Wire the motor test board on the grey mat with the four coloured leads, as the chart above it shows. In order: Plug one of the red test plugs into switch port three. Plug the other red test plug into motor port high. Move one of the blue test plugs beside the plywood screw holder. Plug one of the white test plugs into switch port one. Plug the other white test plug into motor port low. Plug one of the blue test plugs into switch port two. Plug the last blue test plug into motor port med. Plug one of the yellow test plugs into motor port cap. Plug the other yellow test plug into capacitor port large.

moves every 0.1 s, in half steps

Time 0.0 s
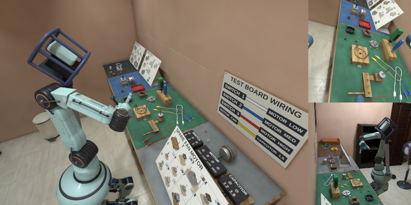C537 R445636431487537592599510509142t500418647i571541647m429541647e373590401

Rt500501500i499500500m501500500
R499502508498500500500t500512500i490494500m510494500
R498506518492498499500
R496508530488496498500t500510499i491495499m509495499
R497510538486496498500t500507499i491495499m509495499
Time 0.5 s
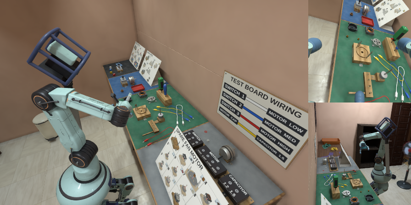C537 R444638436486543589599510511120t500432647i559534647m441534647e371590399

R497512540484494498500t500506500i490495500m510495500
R497514538482494498500t500505500i490494500m510494500
R499516536482494498500t500506500i489494500m511494500
R501518536482492498500t500507500i490494500m510494500
R506520533482492500500t500508500i490494500m510494500
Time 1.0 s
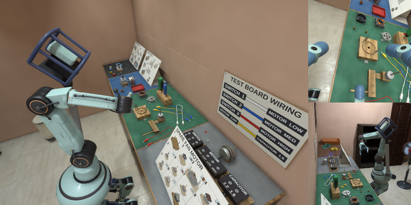C537 R444642445481557580598510516092t500441646i545526647m455526647e370590390

R508526529482490502500t500509500i490494500m510494500
R513528526482488502500t500509500i490494500m510494500
R517530520483488504500t500509500i490494500m510494500
R520532515483488504500t500511500i490494500m510494500
R522534513483486504500t500512500i489494500m511494500
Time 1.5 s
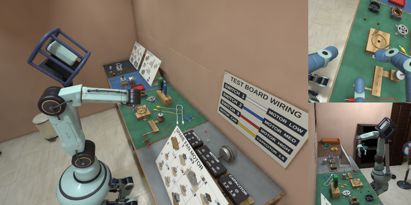C537 R448652452470570565595517526056t500457647i528516647m472516647e383589388

R525534509485484506500t500512500i490494500m510494500
R529534506487484508500t500512500i495497500m505497500
R532534502487486508500t500512500i496498500m504498500
R533536498487486508500t500501500i497498499m503498499
R533536496487484508500t500503498i492495497m508495497
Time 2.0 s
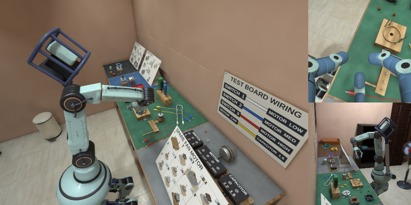C537 R456661452456574550589528536033t500471647i519511646m481511646e402591393

R533538494487484508500t500505500i499500500m501500500
R531538494485486508500t500506499i496498499m504498499
R529538496485486506500t500509498i491495496m509495496
R527538495485486504500t500499501i502501501m498501501
R527538495483486504500t500499501i506503502m494503502
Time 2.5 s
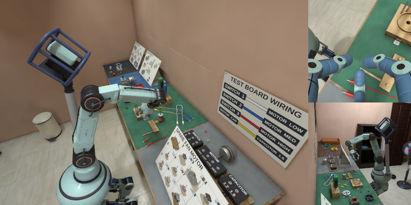C537 R463672450445577533581540544021t500478646i514508645m486508645e419597399

R527538495483484504500
R527540495483484504500
R525538495483486504500
R525538493484486502500
R525538493484486502500
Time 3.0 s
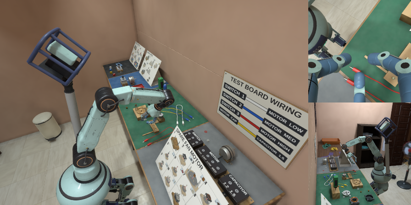C537 R471682447439578512573549548029t500477646i520511646m480511646e432605406

R525538495483486504500
R525538495483484504500
R525540493484484502500
R525540493484486502500
R525538493482486502500
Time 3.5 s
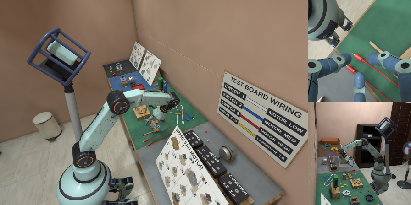C537 R478693445436576491564560549029t500477646i520511646m480511646e443616413

R525538495482486502500
R523538495484486502500
R519534494486486502500
R515526496488490502500
R510516497492494501500
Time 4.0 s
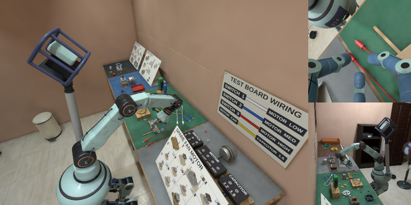C537 R483701443436572473557567547029t500477646i520511646m480511646e451627420

hold
hold
R494502497
R468518486
R443532476500498500500
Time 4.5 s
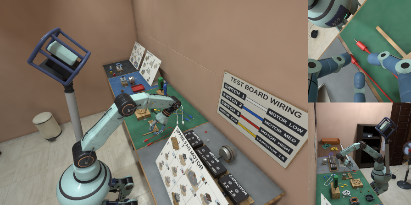C537 R478704441437572472557568547029t500477646i520511646m480511646e450625420

R439536474
R450538479500498498500
R469536488
R481534491502498500500
R491532495
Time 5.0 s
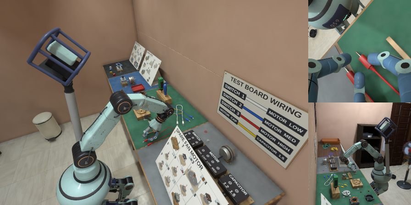C537 R468714437437573471556567548029t500477646i520511646m480511646e445620418

R494530497500500500500
R496520499
R498512500
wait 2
Rm499502501
hold
R500502500m499503501
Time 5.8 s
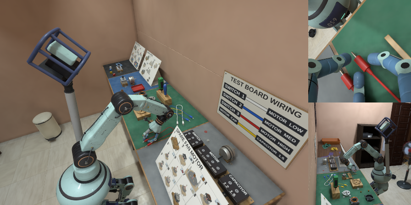C537 R468718437438573471556567548028t500477646i520511646m481510646e446621419

R500504500
R500506500m499504502
R498506500m498505502
hold
Rm497507503
hold
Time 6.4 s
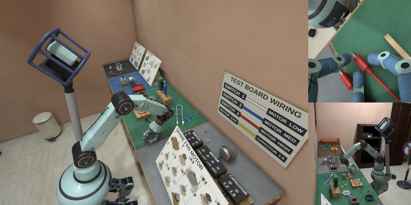C537 R468719437438573471556567548028t500477646i520511646m482508645e447622419

Rt500504500i496498500m501503502
R498506500m502502501
R498508500t500504500i496498500m504500501
Ri499499500m501502501
R496506499t500503499i495497498m504501499
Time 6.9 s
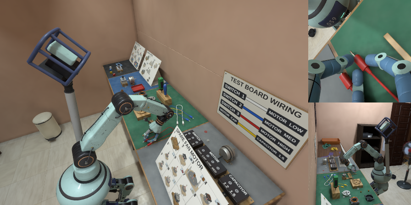C537 R468719436438573471556567548019t500482646i516509646m485505645e447622419

Rt500508497i489494495m509498496
Rt500512495i485491492m515495493
Ri487493493
hold
Rt500502499i487495493
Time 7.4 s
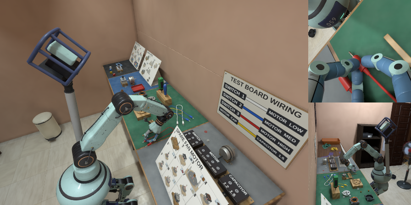C537 R468720436437573471556567548006t500491642i512505645m488502644e447622419

Rm512498494
R500498500
R500494500
R500490500i486496493
R500486500m513498494
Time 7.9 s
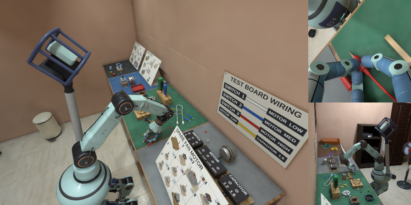C537 R468719436437573471556567548006t500491642i512505644m488502644e447622419

R500484500
R500480500
R500474500t500501499
R500468500i486496492
R500462500m513499493
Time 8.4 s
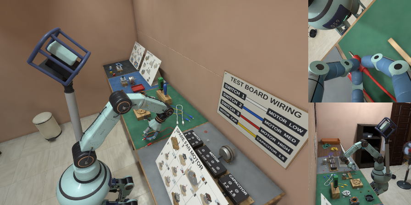C537 R468712436438573471556567548006t500491642i512505645m488502644e444619417

R500460500
R500470500
R500486500t500501500m513499494
hold
hold
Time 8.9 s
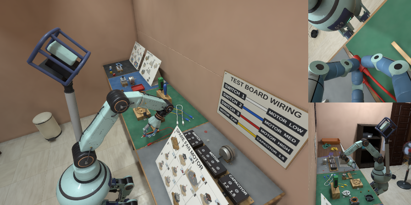C537 R468706436438573471556567548006t500491642i512505644m488502643e442616416

R517486496491500489500
R536472489481502473500m514499494
R551464483475504462500
R561460480470506454500i486497492m514500493
R567466481468506449500
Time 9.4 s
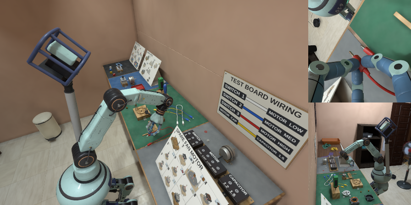C537 R479699433457580459574558535006t500491642i512505644m488502644e439613416

R569472481471506448500
R571476479475506446500
R575480480481508443500
R577484482488510440500
R577486482496510441500
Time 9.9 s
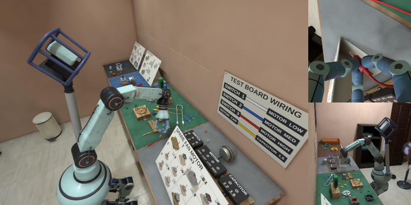C537 R500693427495583444596519519006t500492642i512505644m489503643e435611416

R579484480504510440500
R581484480512508441500i485497492
R581484482520508442500m514500493
R581488482525510445500
R585492483529510447500
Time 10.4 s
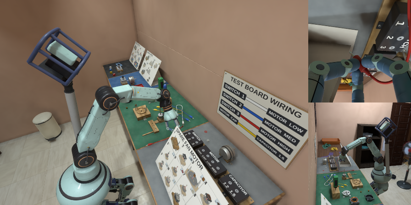C537 R523689422534582454594465507006t500492642i512505644m489503643e432606410

R589500482533508448500m515500493
R591514480535506450500t500499500
R591524480536506454500
R577528484533504464500
R554524489524502475500
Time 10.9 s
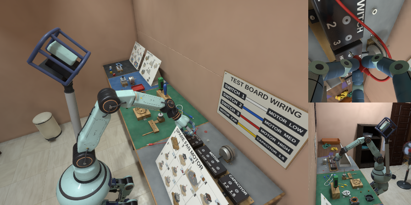C537 R547692418564573474571432485006t500491642i512505644m489503643e435607406

R527516493514500486500
hold
hold
Ri484497492
hold
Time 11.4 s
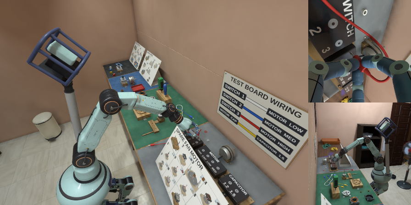C537 R551694417568570478567429480006t500491642i512505644m489503643e437608405

R498508500
R494518501
R492526503t500500501
R494526503
R498522500
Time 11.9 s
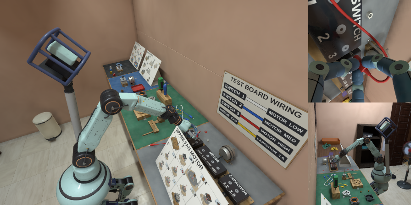C537 R550699418568570478567429480006t500491643i512506644m489503643e438609406

R501518494i484496491
R503514492
R503510496
R502506498
hold
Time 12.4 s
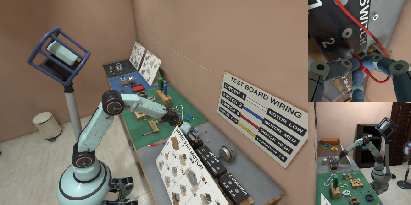C537 R550702417568570479567429480006t500491643i512506644m489503643e439610406

hold
R502506500
R502512500
R500514500
R500516498
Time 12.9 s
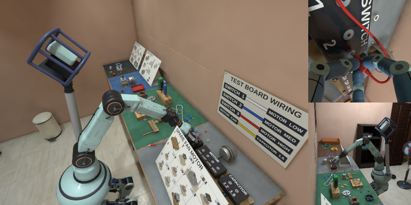C537 R550703417568570479567429480007t500491643i512507644m489504643e440610406

hold
Ri485495492
R502506500500500502500
hold
hold
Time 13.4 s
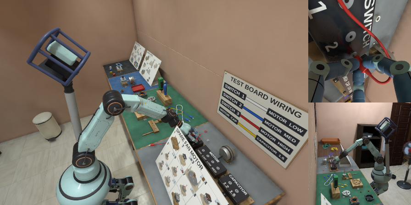C537 R550704417568570479567429480007t500491643i512507644m489504643e440611406

Ri488496494m510498495
Ri496498498m504500498
Rt500499500i501500500m499501500
Rt500496500i503501500m498502500
Rm498501500
Rt500498500i501501500
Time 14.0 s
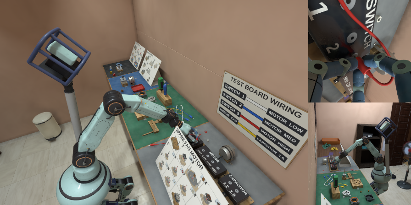C537 R550705417568570478568429480013t500488643i515508645m487505643e440611406

R500498498502500502500
R500482498506502515500m501500500
R502466500509502525500
R500474502508500519500
R500492502505500509500t500496502i500501501m498502502
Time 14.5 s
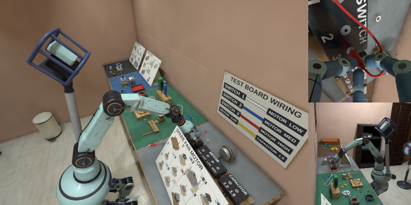C537 R550700416559578481575438476013t500487643i515508645m487505643e440610405

Rt500494502i501501501m497503502
R500500500t500498503i499500501m500502502
Ri498499501m502501502
Rt500502501i497498501m502500501
Rt500504500i496498500m503498500
